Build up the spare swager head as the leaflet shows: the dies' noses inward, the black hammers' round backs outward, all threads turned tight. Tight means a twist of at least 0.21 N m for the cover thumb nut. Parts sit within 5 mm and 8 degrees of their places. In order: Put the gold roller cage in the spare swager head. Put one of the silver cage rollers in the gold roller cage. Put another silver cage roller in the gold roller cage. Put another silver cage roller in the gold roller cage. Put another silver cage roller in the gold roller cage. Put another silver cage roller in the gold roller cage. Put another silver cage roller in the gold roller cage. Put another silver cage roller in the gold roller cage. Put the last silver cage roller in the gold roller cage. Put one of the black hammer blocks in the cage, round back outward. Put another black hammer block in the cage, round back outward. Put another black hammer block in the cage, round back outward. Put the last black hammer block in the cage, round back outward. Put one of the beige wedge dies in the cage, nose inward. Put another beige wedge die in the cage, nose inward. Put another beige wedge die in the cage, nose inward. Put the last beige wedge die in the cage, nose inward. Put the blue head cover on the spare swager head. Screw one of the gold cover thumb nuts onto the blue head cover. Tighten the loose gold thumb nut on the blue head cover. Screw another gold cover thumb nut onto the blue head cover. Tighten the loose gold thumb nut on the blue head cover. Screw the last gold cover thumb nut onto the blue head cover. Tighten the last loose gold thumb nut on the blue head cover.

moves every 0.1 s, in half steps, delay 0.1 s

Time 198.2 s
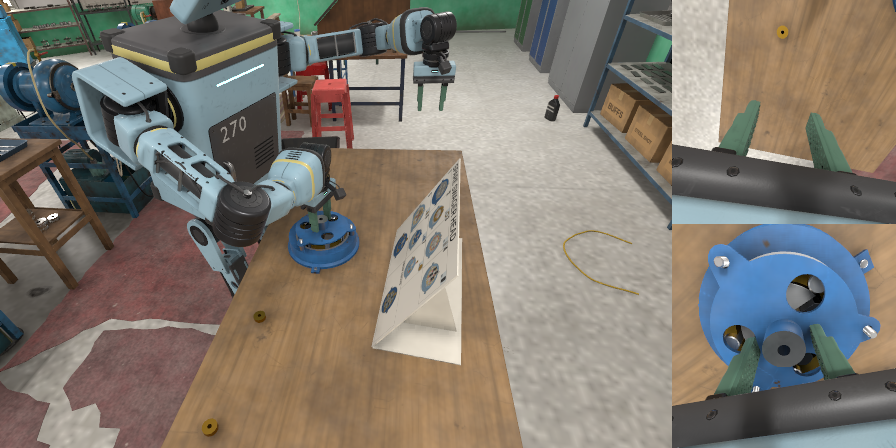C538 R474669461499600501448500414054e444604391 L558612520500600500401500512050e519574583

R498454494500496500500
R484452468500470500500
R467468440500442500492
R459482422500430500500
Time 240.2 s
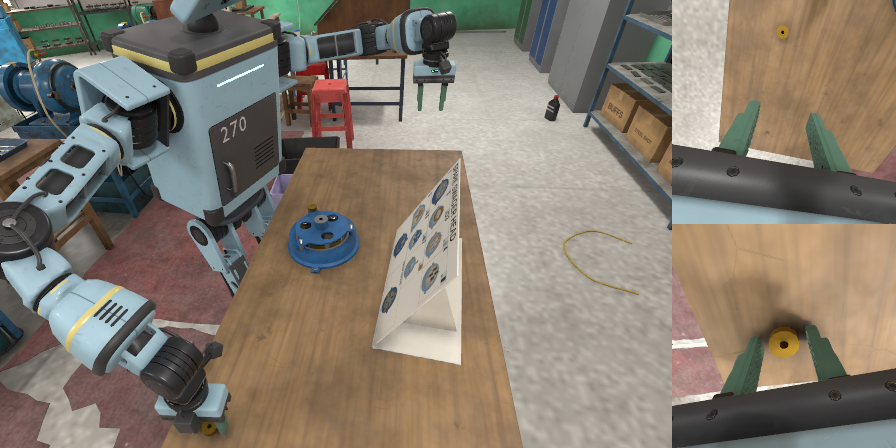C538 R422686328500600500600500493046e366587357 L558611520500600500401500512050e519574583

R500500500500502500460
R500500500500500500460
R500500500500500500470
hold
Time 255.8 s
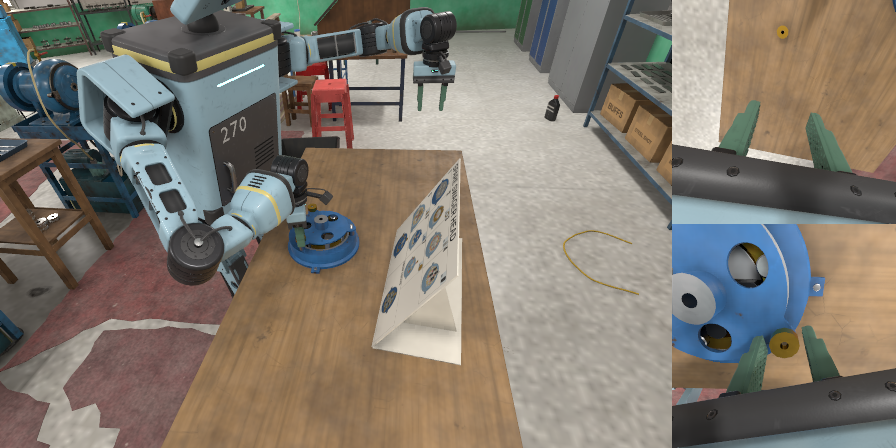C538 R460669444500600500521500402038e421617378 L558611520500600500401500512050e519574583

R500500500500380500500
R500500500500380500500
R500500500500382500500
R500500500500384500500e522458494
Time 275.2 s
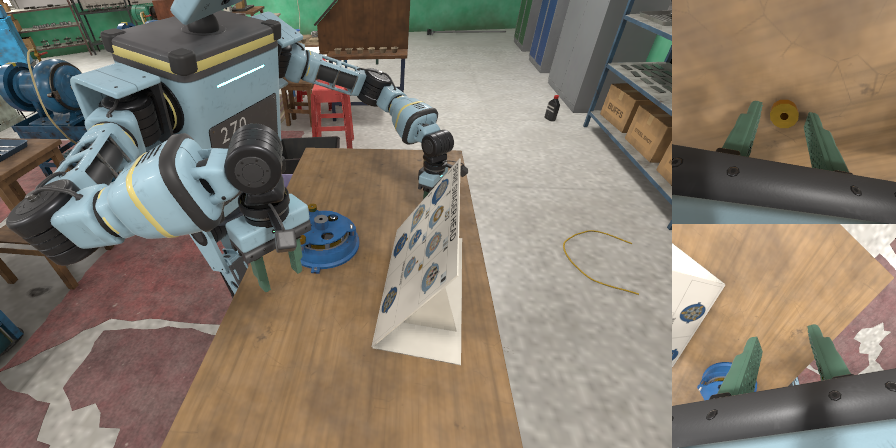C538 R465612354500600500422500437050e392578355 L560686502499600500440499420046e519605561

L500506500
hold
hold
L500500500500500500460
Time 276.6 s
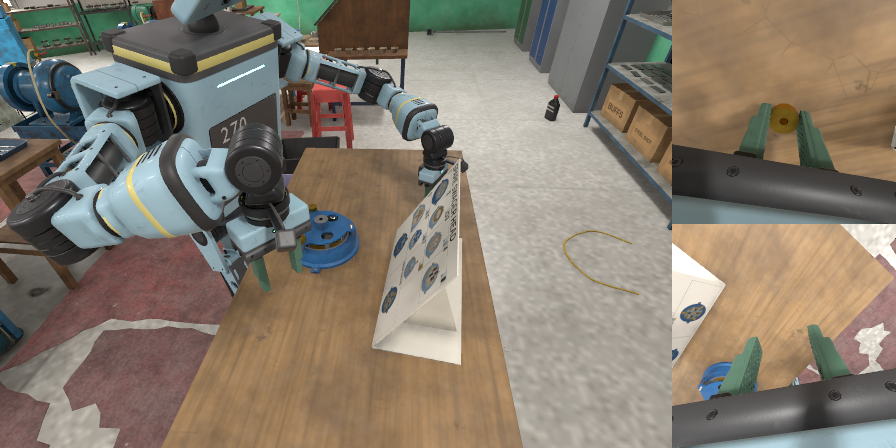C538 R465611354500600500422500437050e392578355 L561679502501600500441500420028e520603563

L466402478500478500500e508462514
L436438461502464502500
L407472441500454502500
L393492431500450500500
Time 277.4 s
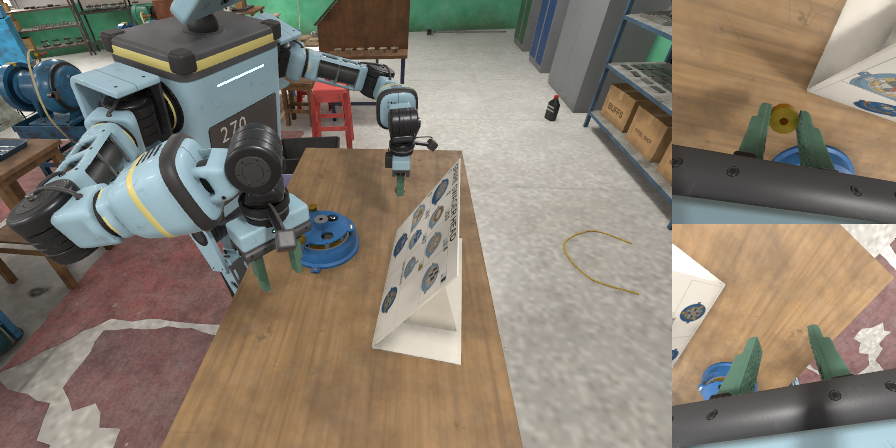C538 R465611354500600500422500437050e392578355 L530658482501600500491500400028e521601557

L395500433500448500500e489528428
L397502433498448500500e483534424
L403508439498448500500e477536424
L424522453500448500500e475538440
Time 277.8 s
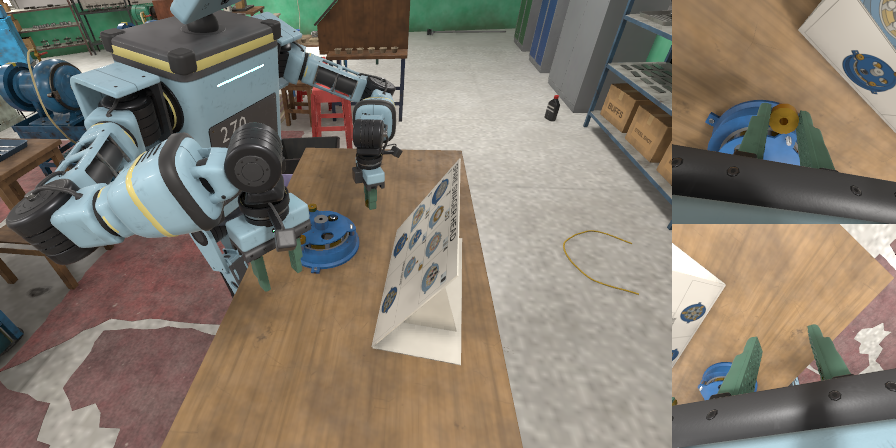C538 R465611354500600500422500437050e392577355 L507658467501600500529500404028e519607542

L452528468500452500500
L478528486498466500500
L494522496498480500500
hold
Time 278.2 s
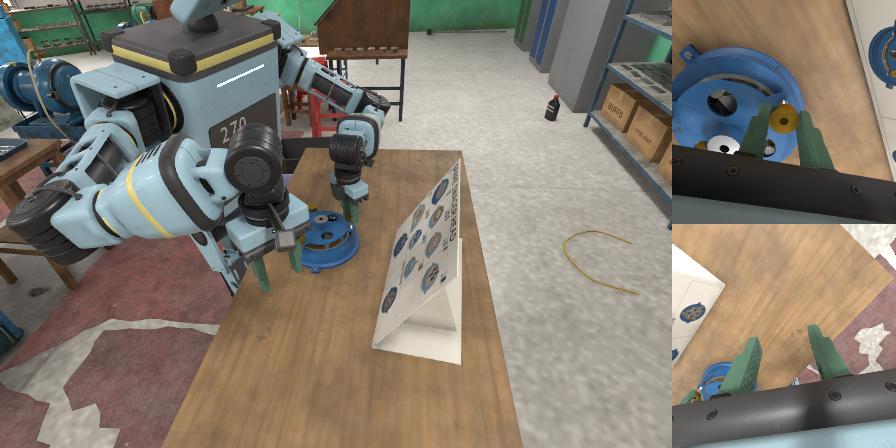C538 R465612354500600500422500437050e392578355 L495664459501600500559500419028e514614533

hold
L500500500500500500500
L500500500
hold
L502502500
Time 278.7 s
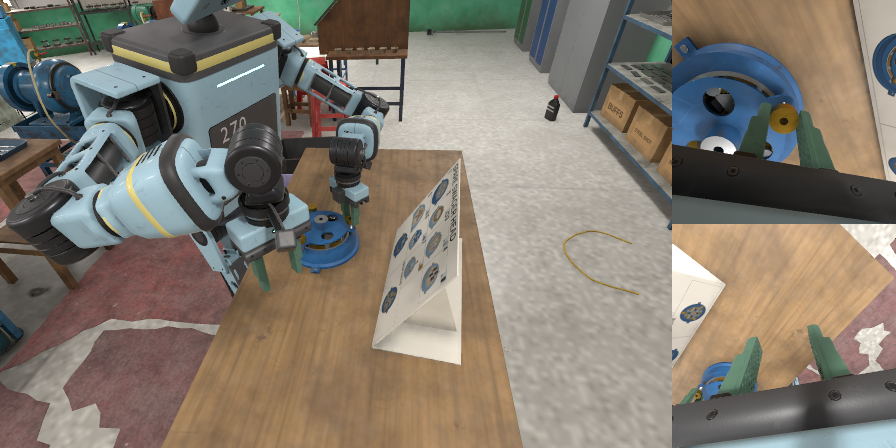C538 R465612354500600500422500437050e392578355 L495665459501600500562499421028e514615533

L502506498
L500510500
L500510500
L500510500
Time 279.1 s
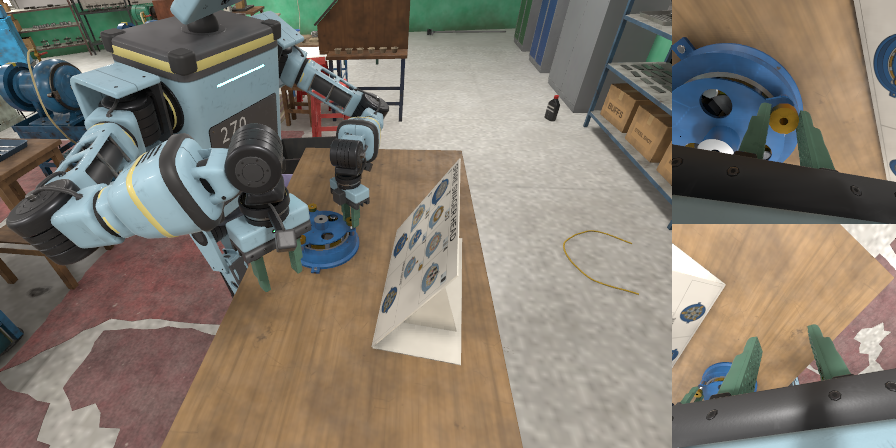C538 R465612354500600500422500437050e392578355 L495667459501600500562500421028e514615533

L500510500
L500508500
hold
hold
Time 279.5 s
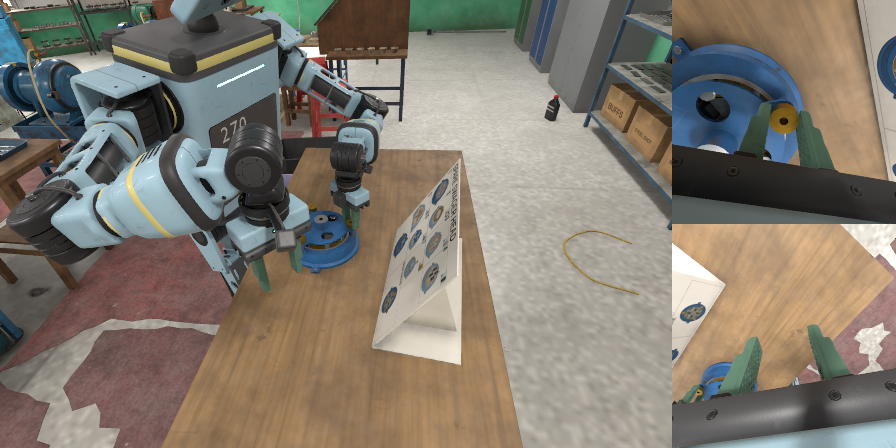C538 R465611354500600500422500437050e392578355 L495669459501600500562500421028e513616533

L500500500500548500500
L500500500500596500500e516470496
L500502500502612500500
L500502500502612500500
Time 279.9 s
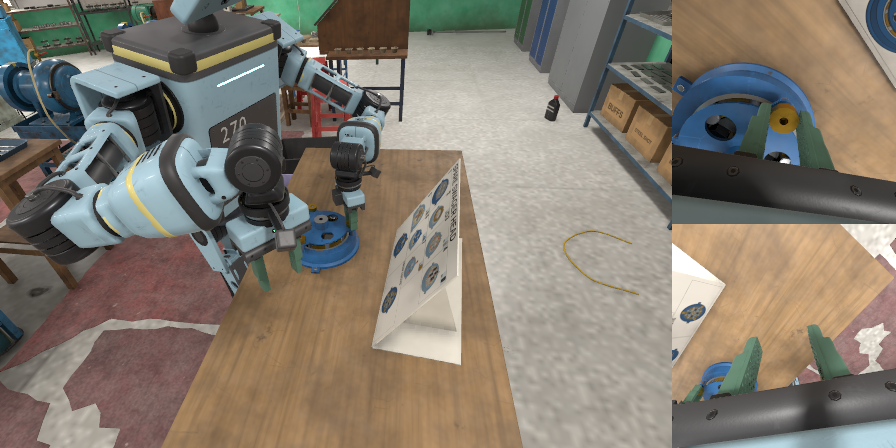C538 R465611354500600500422500437050e392578355 L495669459501600500521499402028e515613533

L500502500502614500500
L500502500502614500500e514468494
L500502500502616500500
L500502500502614500500
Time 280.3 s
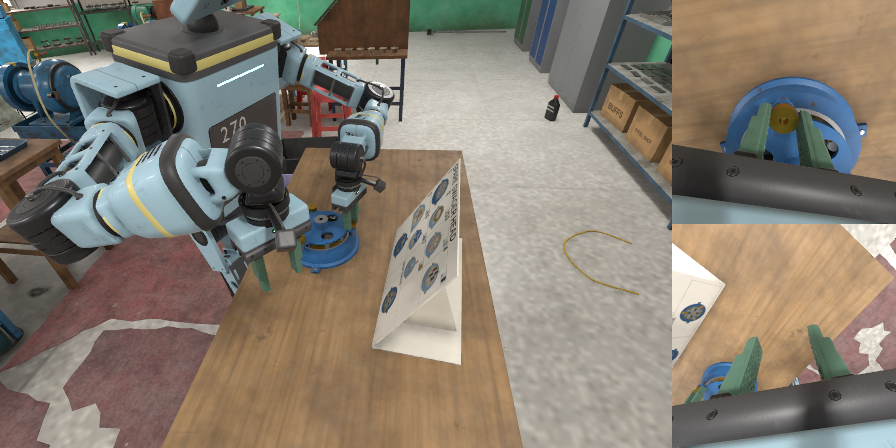C538 R465611354500600500422500437050e392578355 L495669459501600499439500420028e518607532

L500502500502614500500
L500502500502614500500e510470490
L500502500502614500500
L500502500502614500500
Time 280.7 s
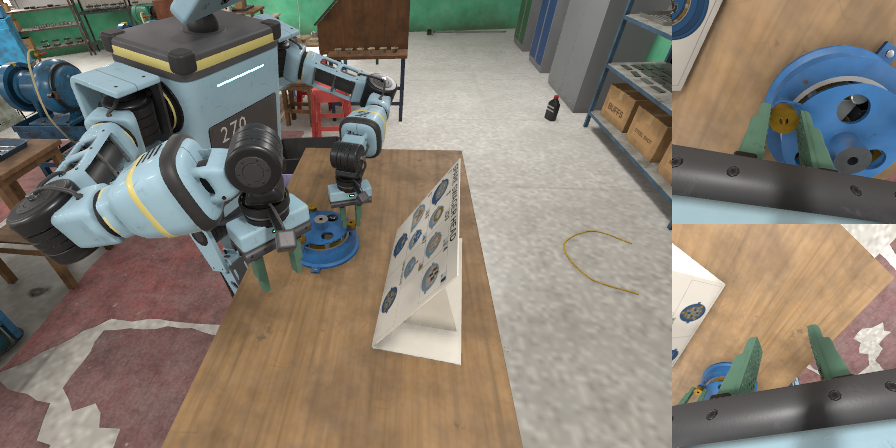C538 R465612354500600500422500437050e392578355 L495669459499600499400499494028e520601531

L500502500502614498500
L500502500500616500500e506474490
L500502500500614500500
L500502500502614500500
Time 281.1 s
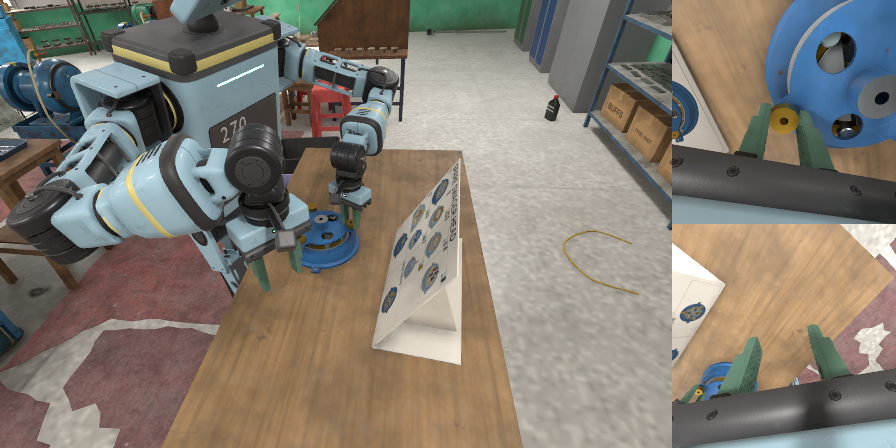C538 R465612354500600500422500437050e392578355 L495669459499600499430500572028e521596529

L500502500502616500500
L500502500500614500500e502478490
L502502500500614500500
L502502500500614500500
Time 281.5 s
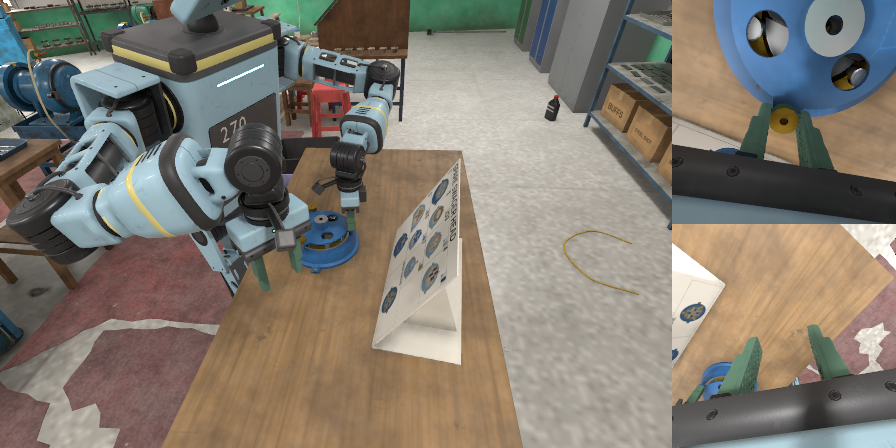C538 R465611354500600500422500437050e392578355 L495669459499600500509500600027e522591527

L502500500500614500500
L502500500502614500500e502478488
L502502500502616500500
L502502500502616500500
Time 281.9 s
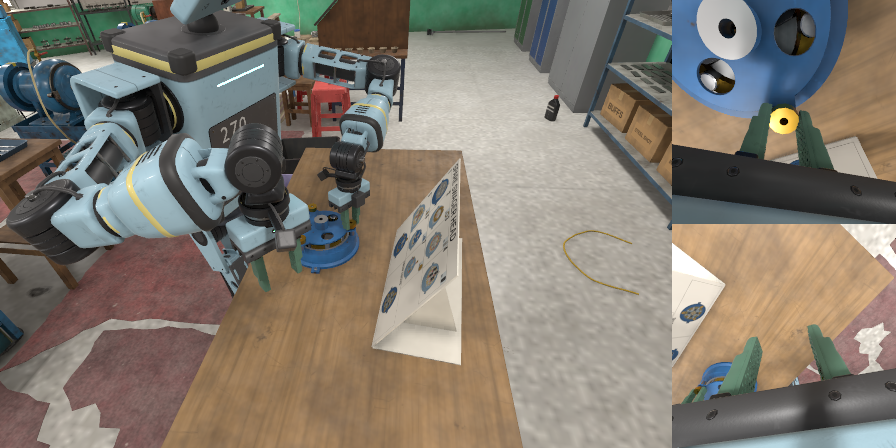C538 R465612354500600500422500437050e392578355 L495669459499600500581500558027e522587525

L502502500502614500500
L502502500502606498500e498482488
L500502500502566498500
L500502500502524498500
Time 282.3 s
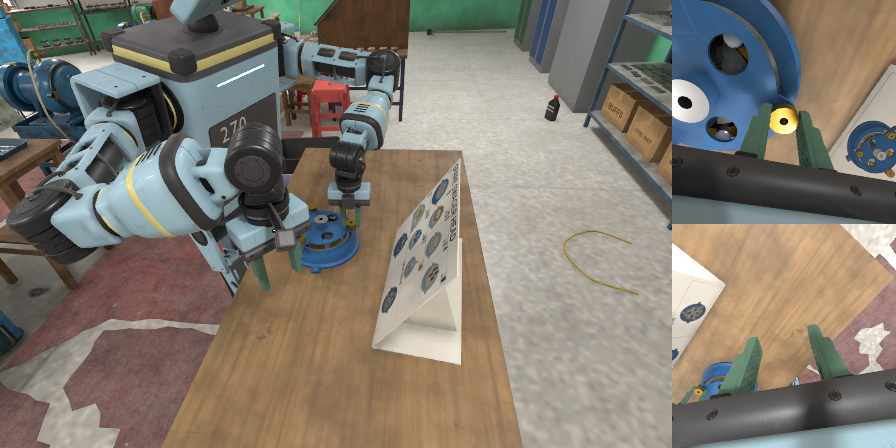C538 R465611354500600500422500437050e392578355 L495669459500600500598500483027e523583524

hold
hold
L500500500500500500500
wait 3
L500500500500452500511
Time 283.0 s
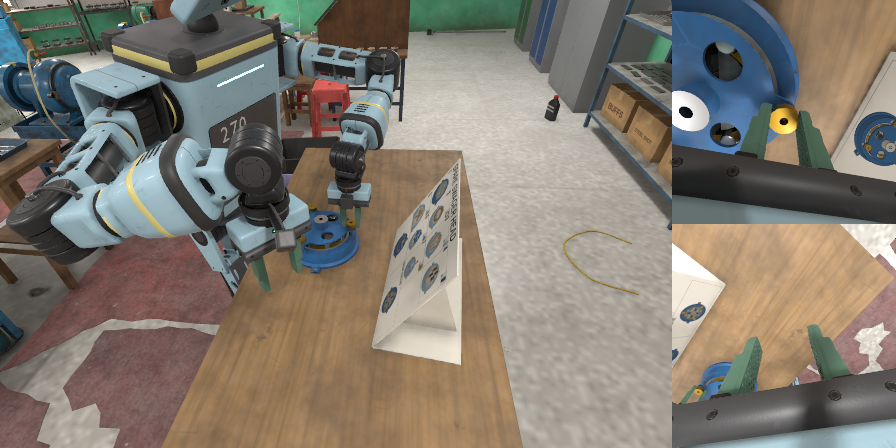C538 R465611354500600500422500437050e392578355 L495669459500600500598500478027e523583524

L500500498500404500500
L500500498500388500500
L500500500500386500500e500514504
L500500500500386498500
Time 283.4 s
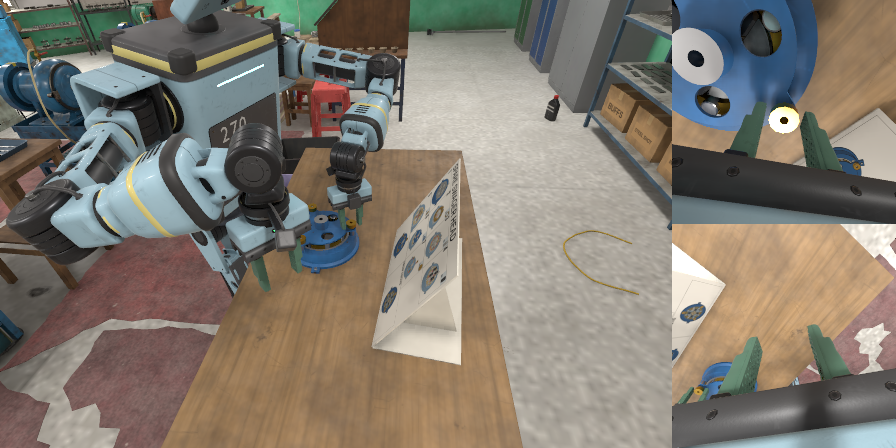C538 R465611354500600500422500437050e392577355 L495669459499600500590500543038e522586525

L500500500500386498500
L500500500498386500500
L500500500498388500500e498516508
L498502500500386500500
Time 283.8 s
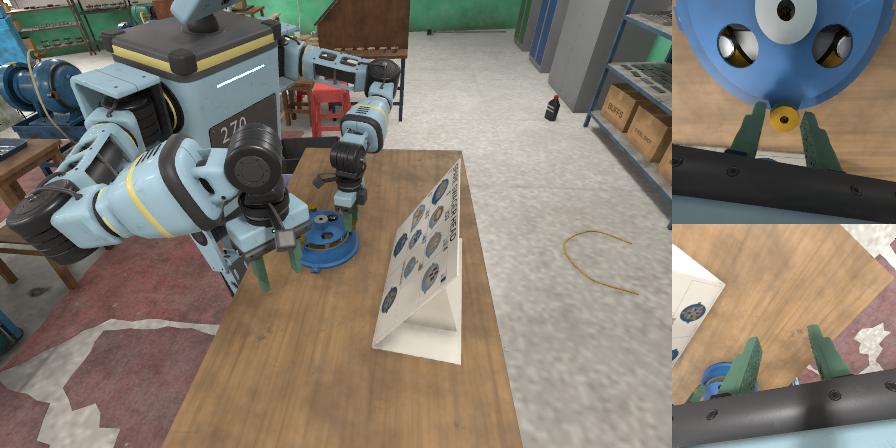C538 R465611354500600500422500437050e392578355 L495669459499600500526500596038e522590527

L500500500500386498500
L500502500500386498500
L500500500498386500500e496518508
L500500500498386500500
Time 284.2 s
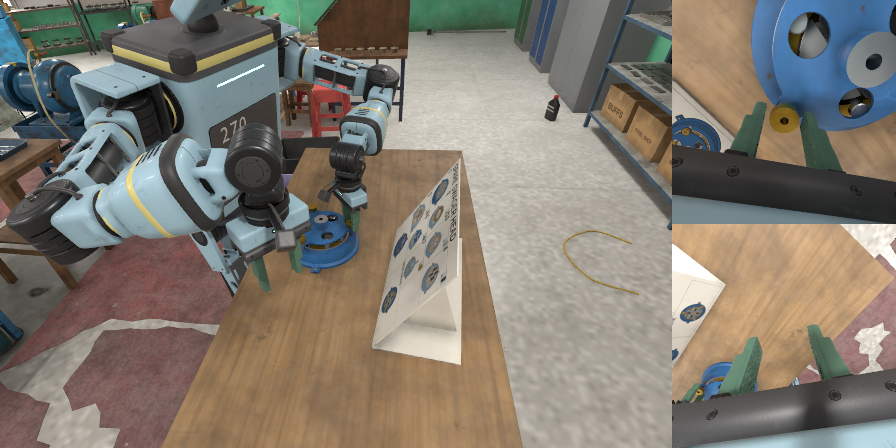C538 R465611354500600500422500437050e392578355 L495669459500600500444500583038e522594528

L500500500500386500500
L500502500500386500500
L500500500498388500500
L500500500498386500500e494520506
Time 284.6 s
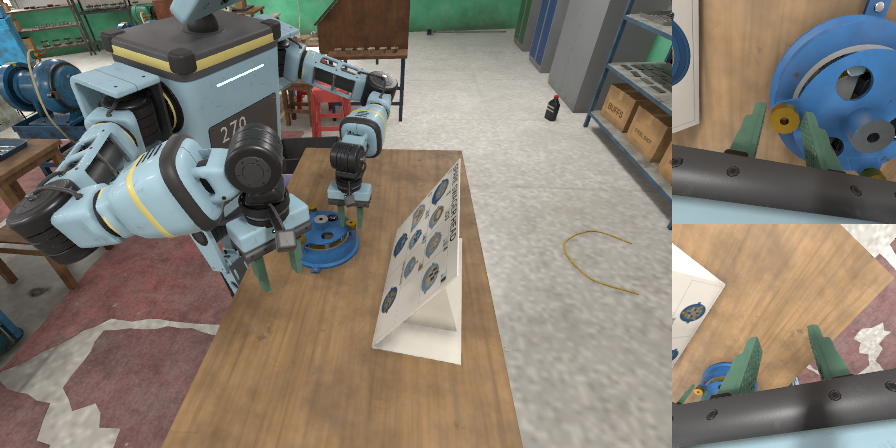C538 R465612354500600500422500437050e392577355 L495669459500600500401500512038e520599530

L500500500500384500500
L500500500500386500500
L500500500500386500500
L500500502500386500500
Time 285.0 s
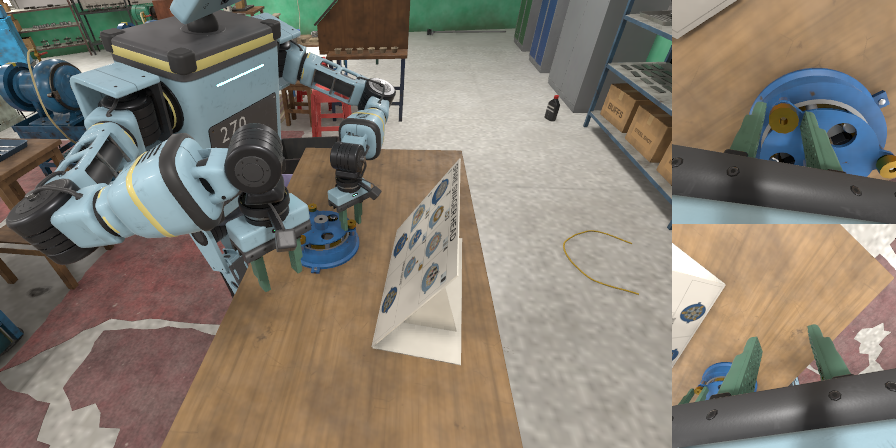C538 R465611354500600500422500437050e392577355 L495669459500600500426500433038e519604531

L500500500500386498500e490524504
L500502500500388498500
L500500498498386500500
L498500500498386500500e486530506
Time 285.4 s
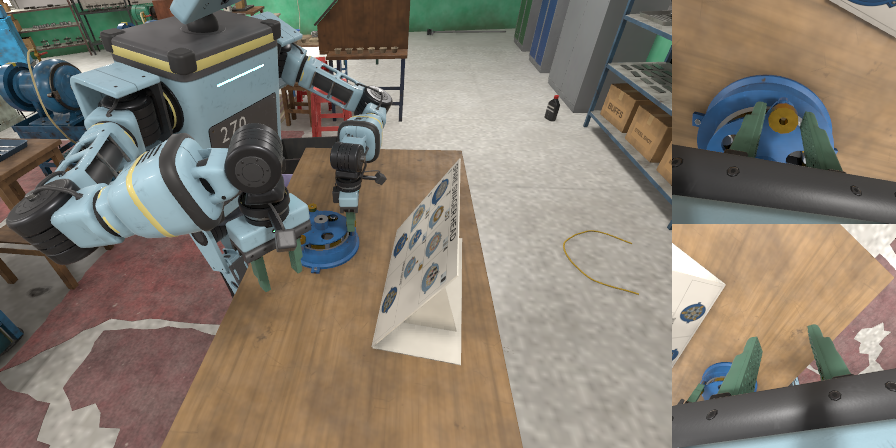C538 R465611354500600500422500437050e392577355 L495669459500600500503500400038e516610532

L500500502500394500500
L500500500500434500500
L500500500500484500462
L498500500500544500500
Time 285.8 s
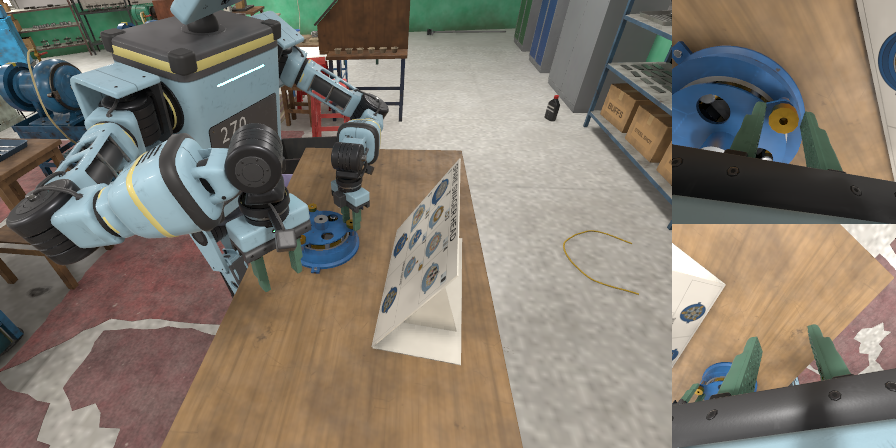C538 R465611354500600500422500437050e392578355 L495669459500600500560500420038e513616533

L500502500500592500500e516472496
L500502500500610500500
L500502500500614500500
L500502500500614500500e514468494
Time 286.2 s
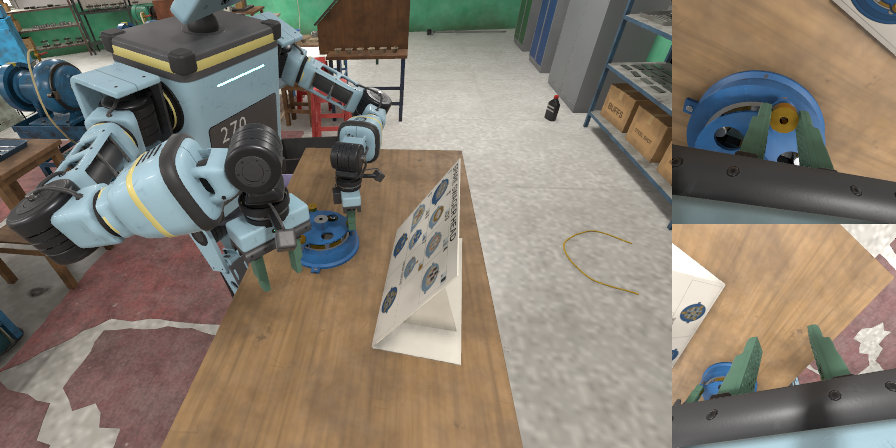C538 R465612354500600500422500437050e392578355 L495669459500600500498500400027e516612533

L500502500500614500500
L500502500502614500500
L500502500502614500500
L500502500500614500500e510472492
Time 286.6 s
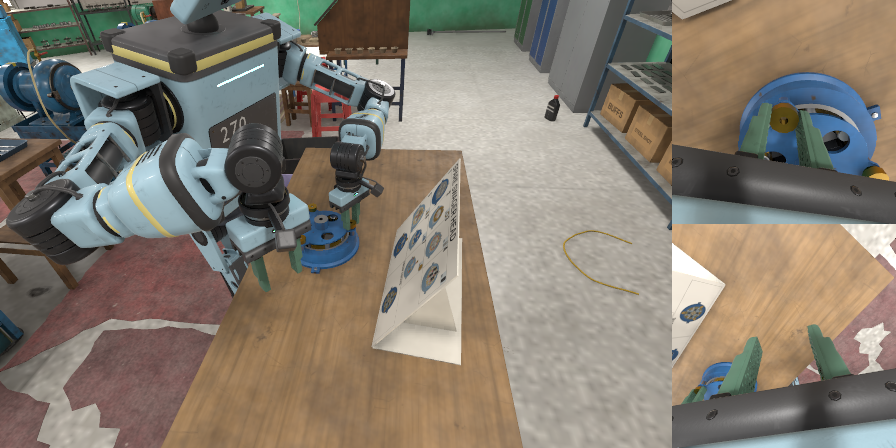C538 R465612354500600500422500437050e392578355 L495669459500600500423500437027e518605531

L500502500502614500500
L500502500502612500500
L500502500502614500500
L500502500502614500500e506472490
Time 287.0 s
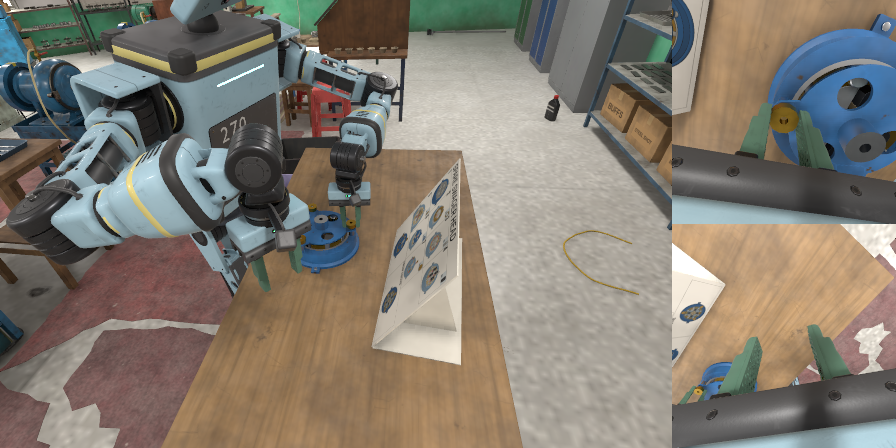C538 R465612354500600500422500437050e392578355 L495669459500600500401500517027e520600530

L500502500502614500500
L500502500502614500500
L500502500502614500500
L500502500502614500500e504476490
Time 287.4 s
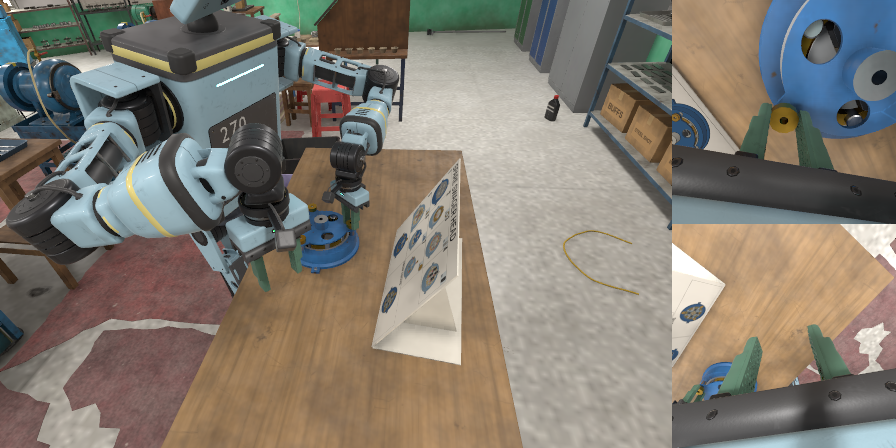C538 R465612354500600500422500437050e392577355 L495669459499600499448500586027e521594529

L500502500502614500500
L502502500502614498500
L502502500502614498500
L502502500502614498500e502478488
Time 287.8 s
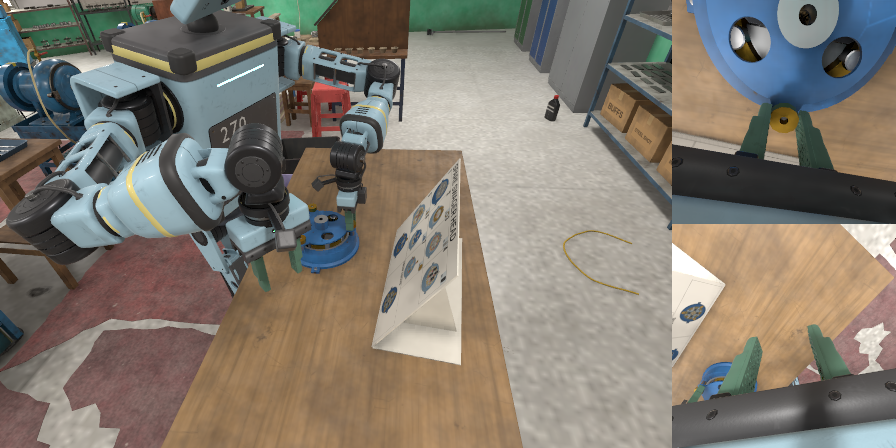C538 R465612354500600500422500437050e392578355 L495669459499600499531501595027e522590527

L502502500502614498500
L500502500502614498500
L500502500502614498500
L500502500502614498500e498480486
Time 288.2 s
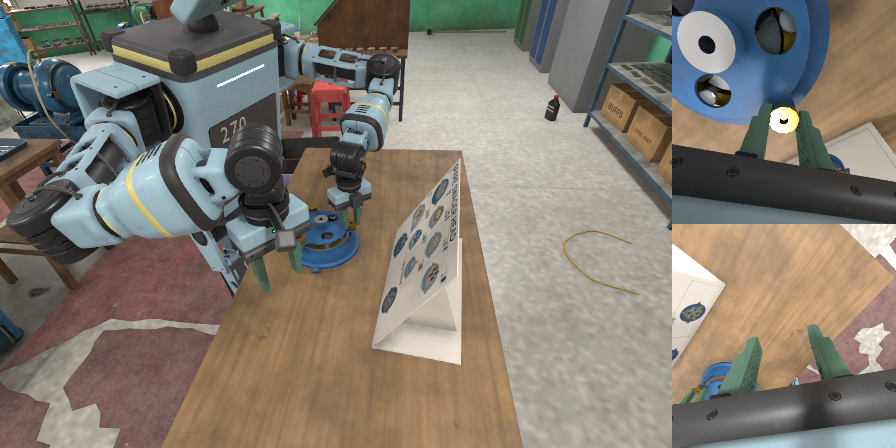C538 R465611354500600500422500437050e392578355 L495669459499600499592501539027e523586525

L500502500502606498500
L500502500502566498500
L500502500502524498500
hold
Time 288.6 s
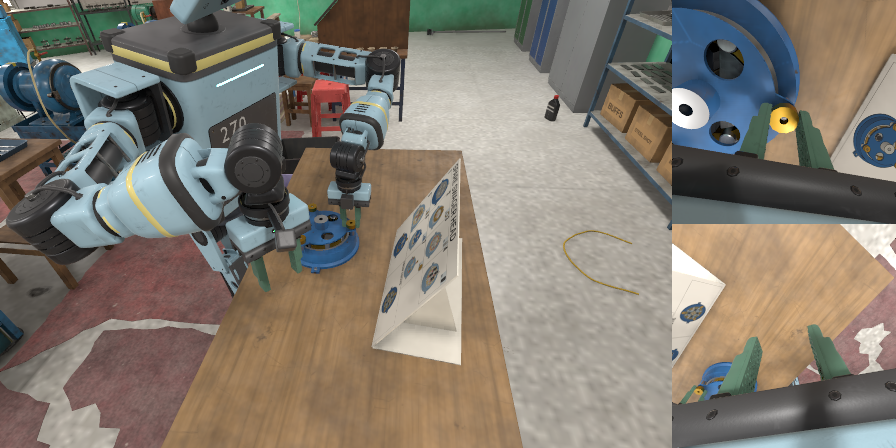C538 R465612354500600500422500437050e392577355 L495669459499600500598501479027e523583524

hold
L500500500500500500500
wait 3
L500500500500454498511
L500502500500408498500
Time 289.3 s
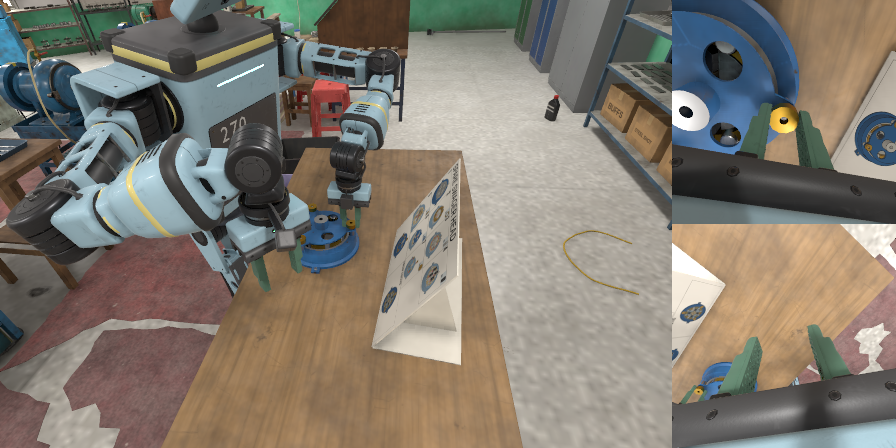C538 R465611354500600500422500437050e392577355 L495669459500600500598500482028e523583524

L500502498498390500500
L500502500498388500500e500514506
L500500500500388500500
L500500500500386500500
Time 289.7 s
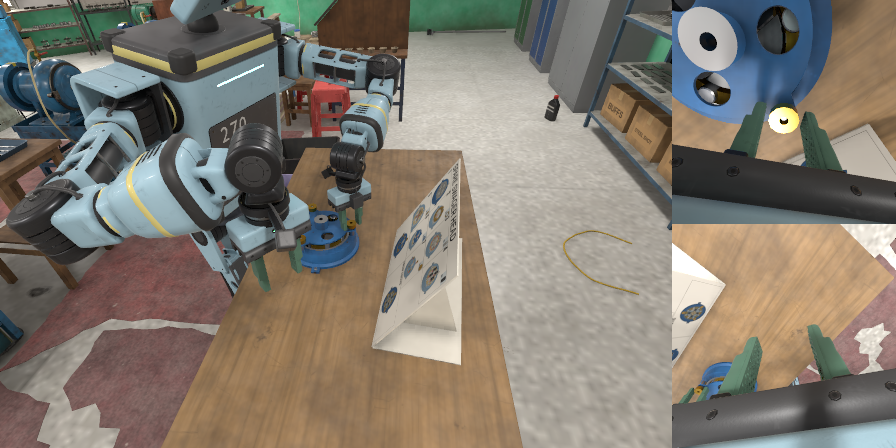C538 R465611354500600500422500437050e392578355 L495669459500600500580500560038e522586525

L500500500500386498500
L500500500500386498500
L500500500498386500500e498516508
L500500500498386500500
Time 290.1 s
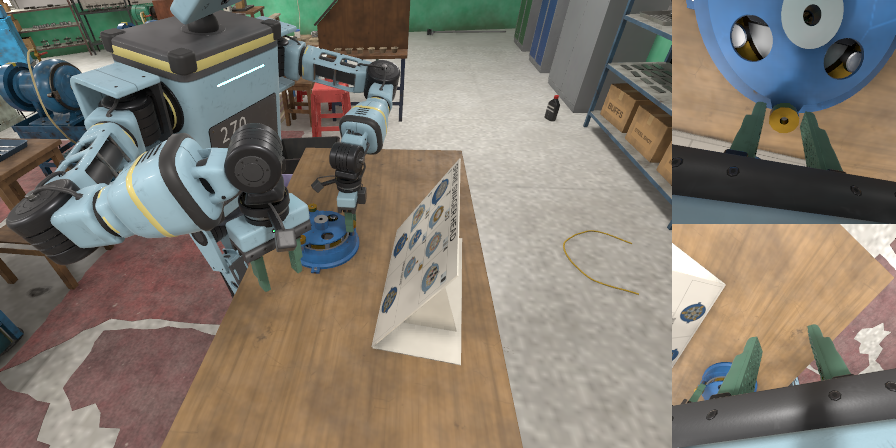C538 R465611354500600500422500437050e392578355 L495669459500600500507500600038e522591527

L500500500500388500500
L500502500500386500500
L500502500498386500500e496520506
L500500500498386500500
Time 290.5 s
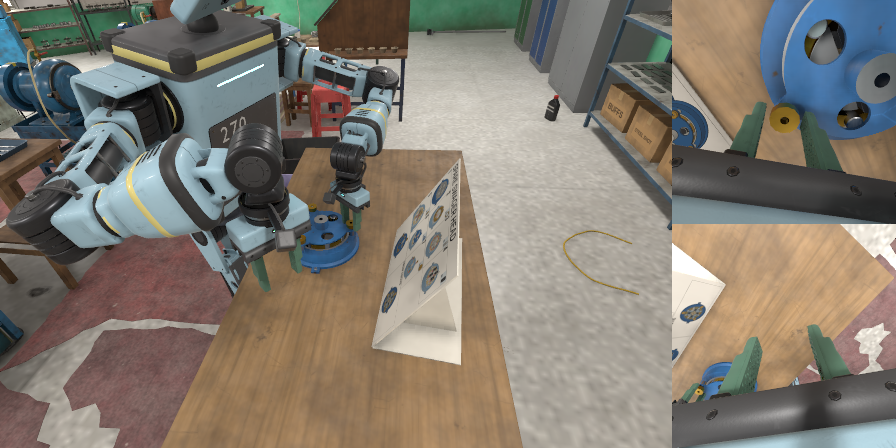C538 R465612354500600500422500437050e392577355 L495669459500600500429500571038e521595529

L500498500500386500500
L500500500500386500500
L500502500500386500500
L500502500500386500500e492522506
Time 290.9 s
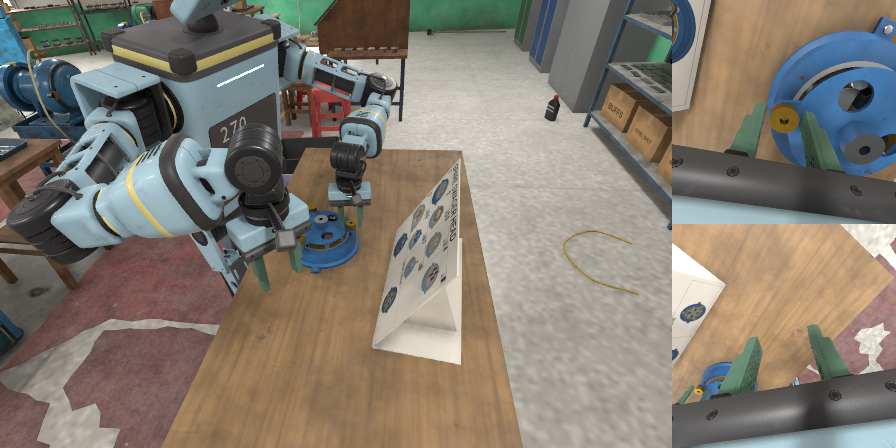C538 R465611354500600500422500437050e392578355 L495669459500600500400500492038e520600530

L500500500500386498500
L500498500498386498500
L498502500498386500500
L500500500500386500500e490526504
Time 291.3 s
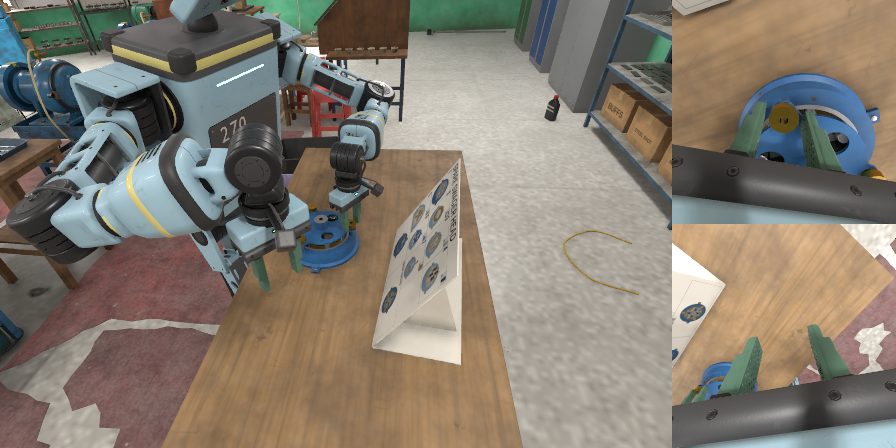C538 R465612354500600500422500437050e392577355 L495669459500600500441500420038e518606532

L500500500500386500500
L500500500498386500500
L498500500498386500500e486528506
L500500500500392500500
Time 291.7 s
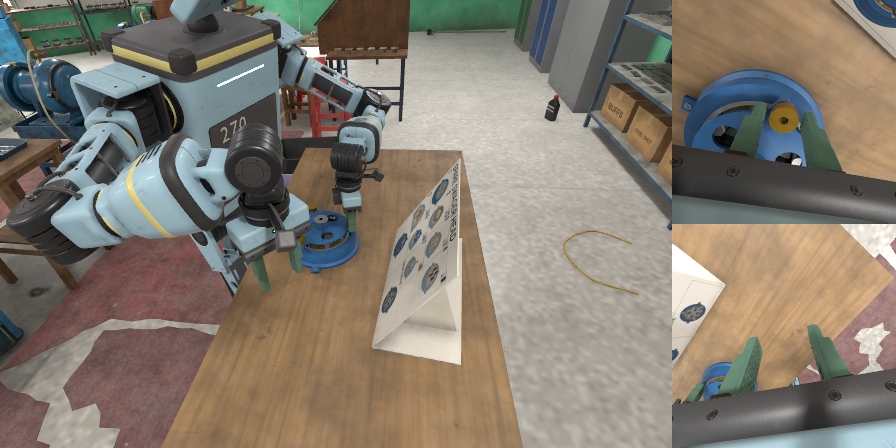C538 R465612354500600500422500437050e392578355 L495669459500600500522500403038e515612533

L500500500500430500500
L500502500500478500462
L500500500500538500500
L500500500500588500500
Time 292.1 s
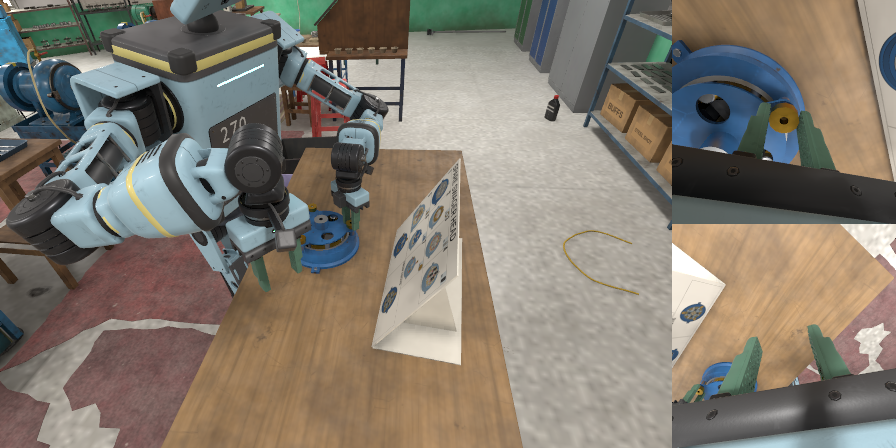C538 R465611354500600500422500437050e392578355 L495669459500600500556500417028e513616533

L500500500500612500500e518466494
L500500500500614500500
L500500500502614500500
L500500500502614500500e514468492
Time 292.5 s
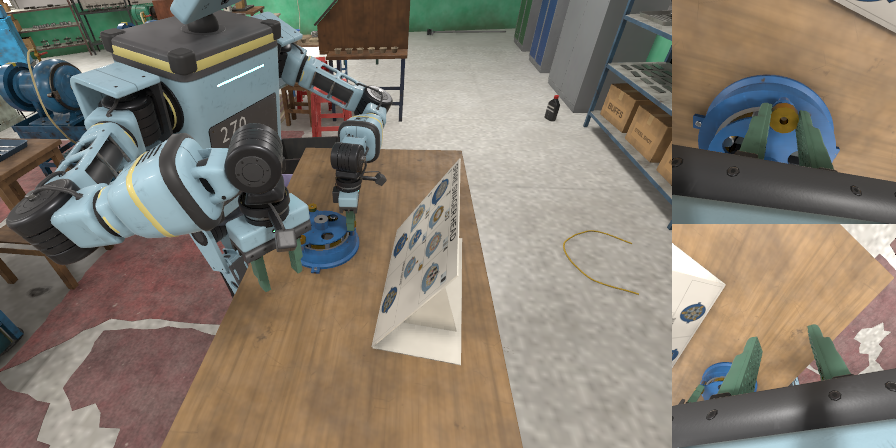C538 R465611354500600500422500437050e392577355 L495669459500600500479500402027e516610533

L500500500500614500500
L500500500502614500500
L500500500502614500500
L500500500500614500500e510470492
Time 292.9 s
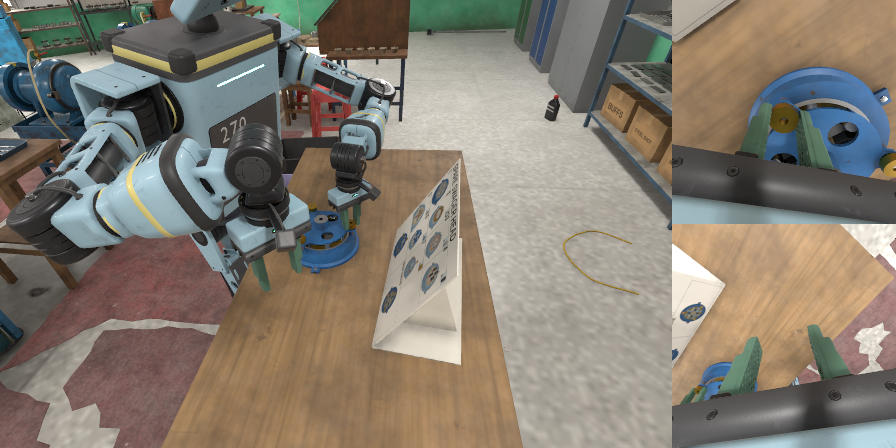C538 R465612354500600500422500437050e392578355 L495669459500600500412500452027e519604531

L500500500502614500500
L500500500502614498500
L500500500500614500500
L500500500502614500500e506472490
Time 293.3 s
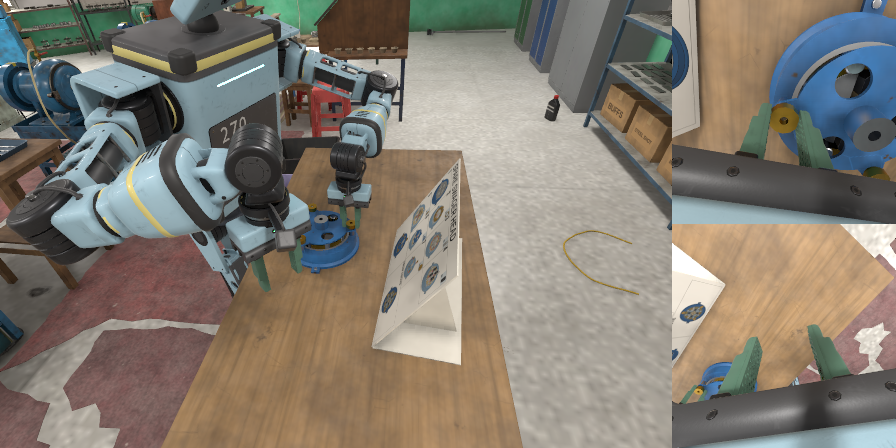C538 R465612354500600500422500437050e392578355 L495669459499600500406500535027e521599530

L500500500502614498500
L500500500500614500500
L500500500502616500500
L500500500502614498500e502476488
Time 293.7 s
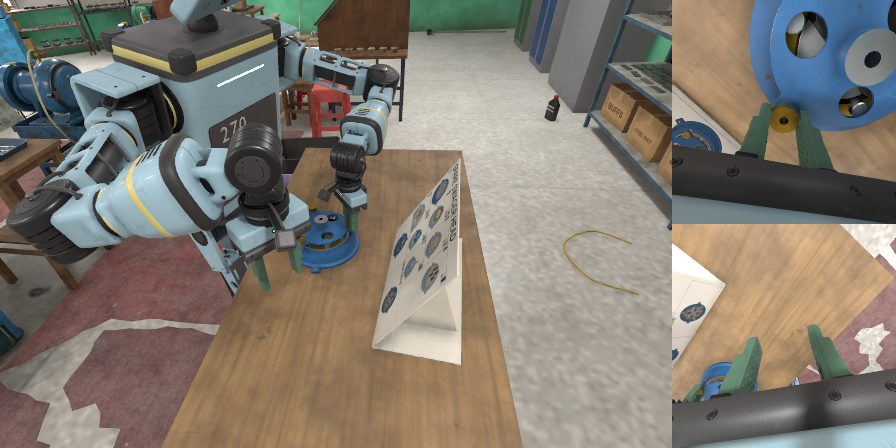C538 R465611354500600500422500437050e392577355 L495669459499600500466500594027e522594528

L500500500502614500500
L500500500502614500500
L502500500502614500500e502478488
L502502500502614500500
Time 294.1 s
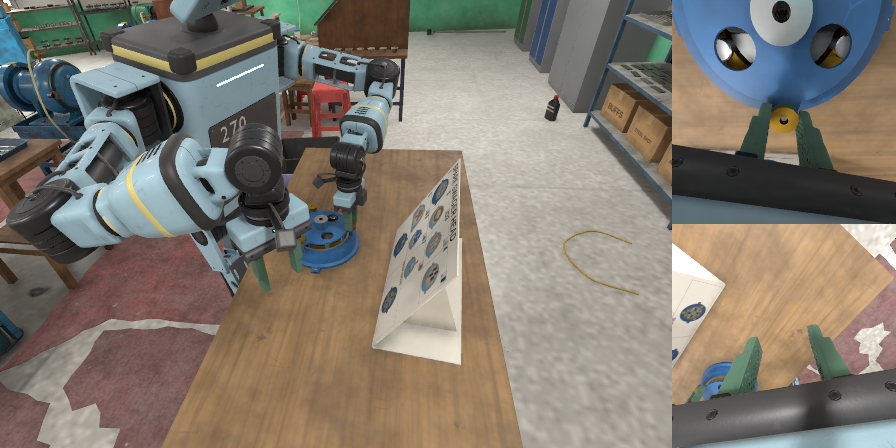C538 R465612354500600500422500437050e392577355 L495669459500600500549501587027e522589527

L500502500502612500500
L500502500502614500500
L500502500502614498500e500480486
L500502500502610498500
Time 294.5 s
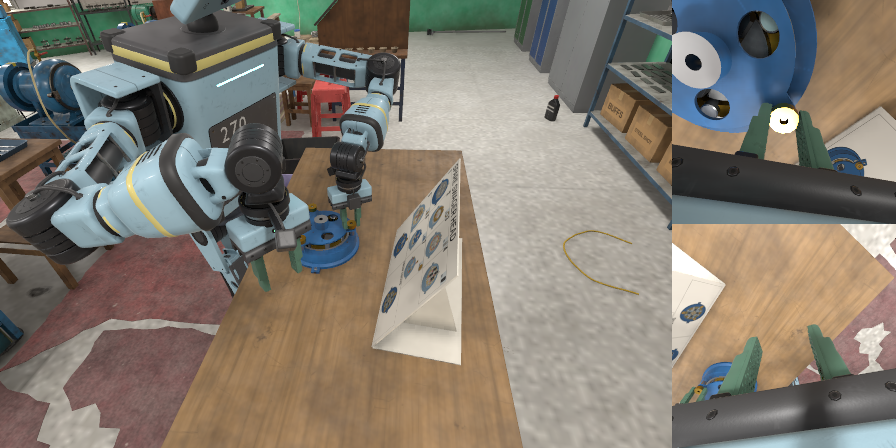C538 R465611354500600500422500437050e392577355 L495669459499600499598501520027e522586525

L500502500502570498500
L500502500502528498500
hold
hold
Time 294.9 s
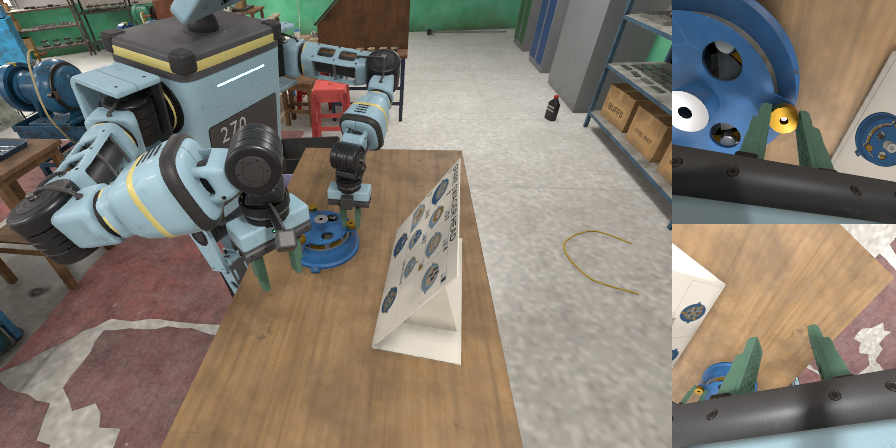C538 R465611354500600500422500437050e392578355 L495669459499600500597500478027e523583524

L500500500502450498511
L500500500500402498500
L500500500500386498500e498514504
L500500500500386498500
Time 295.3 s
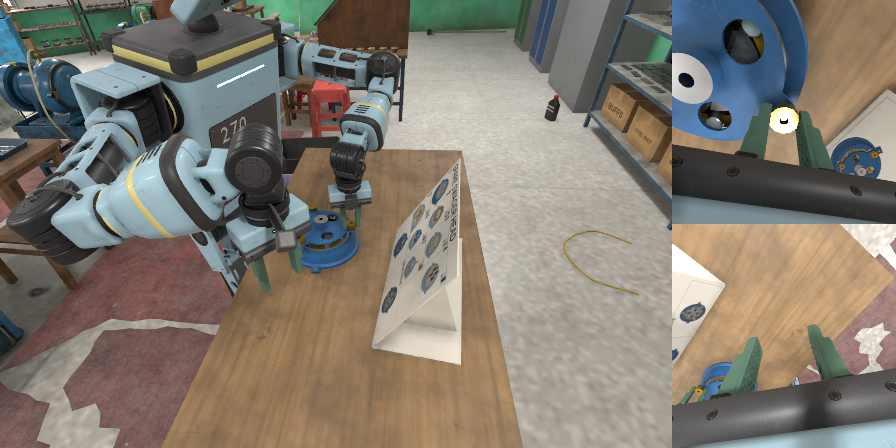C538 R465612354500600500422500437050e392578355 L495669459500600500597500523027e523585524

L500502500500386498500
L500502500500386500500e498516506
L502500498498386500500
L500500500500386498500
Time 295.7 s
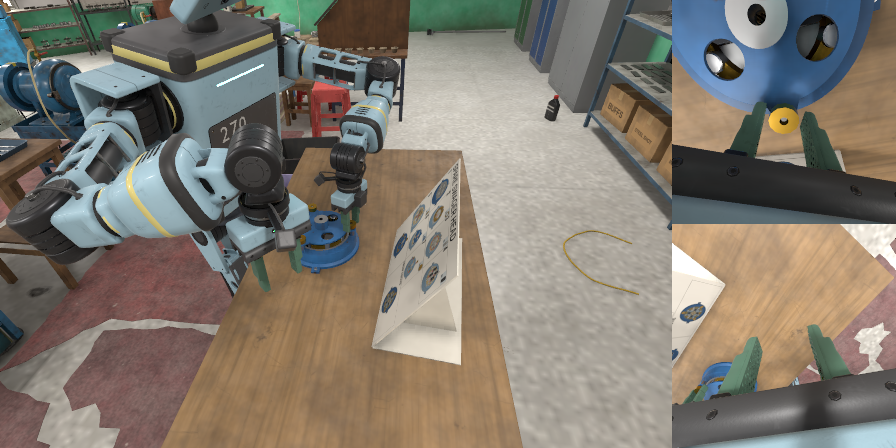C538 R465611354500600500422500437050e392577355 L495669459499600500546500589038e522588526

L498502502500386500500
L500500500498386500500
L500500500500386500500e498516506
L500500500500386498500
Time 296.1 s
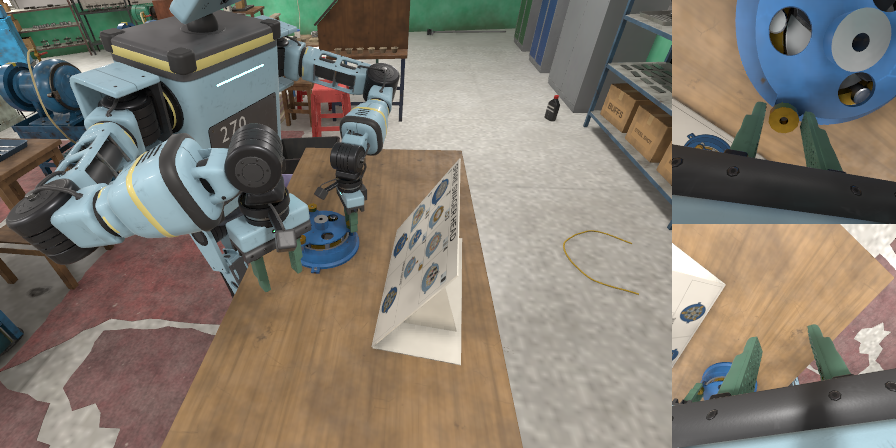C538 R465612354500600500422500437050e392577355 L495670459499600500463500593038e522593528

L500500498500386498500
L500500500498386500500
L500500500498386500500e496520508
L500500500500386500500
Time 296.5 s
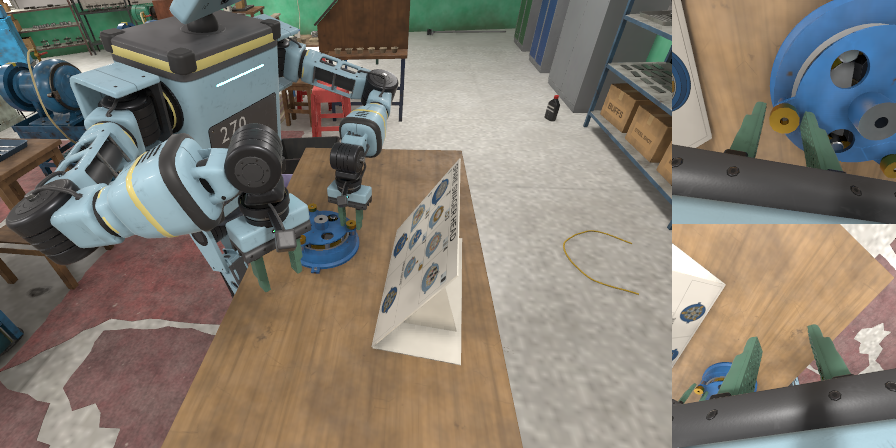C538 R465611354500600500422500437050e392577355 L495670459500600500406500533038e521598529

L500500498500386500500
L500502500500386500500
L500500502498386500500
L500500502498386500500e492522508
